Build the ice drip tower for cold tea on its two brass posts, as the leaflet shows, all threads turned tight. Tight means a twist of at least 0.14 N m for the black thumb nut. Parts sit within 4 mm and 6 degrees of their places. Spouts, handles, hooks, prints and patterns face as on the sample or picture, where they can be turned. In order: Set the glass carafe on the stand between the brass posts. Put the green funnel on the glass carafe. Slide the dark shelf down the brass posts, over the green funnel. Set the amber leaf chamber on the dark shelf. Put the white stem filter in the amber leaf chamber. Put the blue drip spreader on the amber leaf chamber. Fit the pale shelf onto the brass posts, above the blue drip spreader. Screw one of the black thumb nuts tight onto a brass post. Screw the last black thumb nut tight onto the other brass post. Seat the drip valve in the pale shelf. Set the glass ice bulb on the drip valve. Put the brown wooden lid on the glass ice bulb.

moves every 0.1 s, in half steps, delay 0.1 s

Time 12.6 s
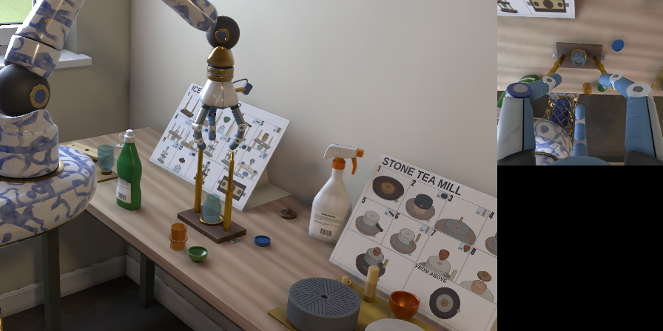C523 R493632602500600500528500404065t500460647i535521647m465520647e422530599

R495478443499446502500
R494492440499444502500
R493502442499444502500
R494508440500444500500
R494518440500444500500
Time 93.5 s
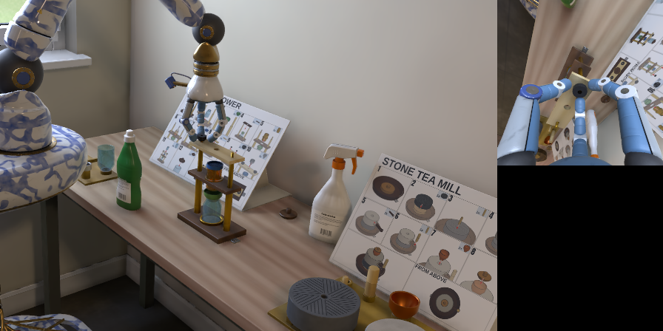C523 R484635614500600500570500571031t500476646i520511646m480512646e417528616

R498498499501392503500e501498485
R500498500502392501500
R500500500500390500500
R500500500500392500500
R500500500500392500500
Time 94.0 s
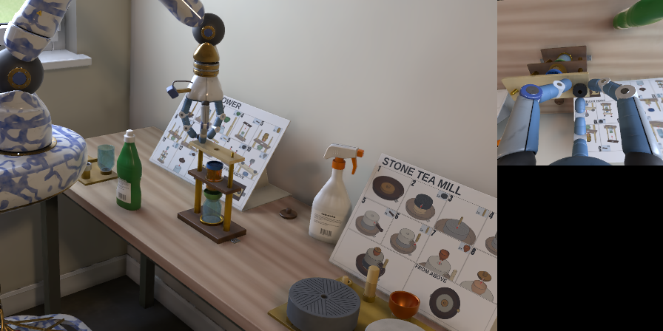C523 R484635614500600500487500599031t500476646i520511646m480512646e417527611

R500500500500392500500
R500498500501396503500
R500498500501412503500
R500500500500436500500
R500500500500466500500
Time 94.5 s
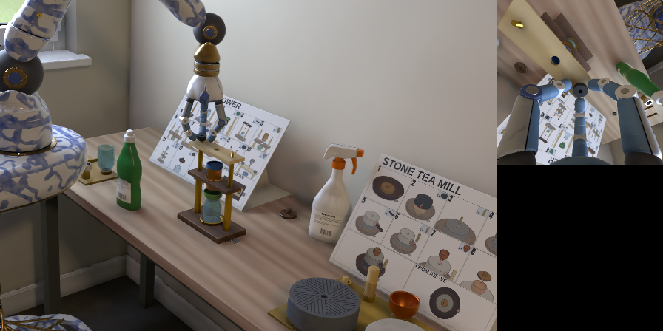C523 R484635614500600500409500542031t500476646i520511646m480512646e418527606

R500500500
hold
hold
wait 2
R500500500500504500500t500504500i497498500m504498500
R500500500500508500500
